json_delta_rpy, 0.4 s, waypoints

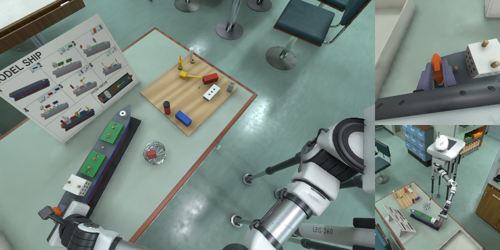R 908 418 959, 76 3 -64, 3 -100 0, 19. Base. Camera 556 268 1625, 13 -40 -91, -92 -38 3

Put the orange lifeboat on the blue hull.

{"arm": {"position": {"x": -0.6, "y": 0.7, "z": -10.3}, "grip": 0.08}, "base": {"forward": 0.1, "left": 0.0, "turn_left": 0.0}}
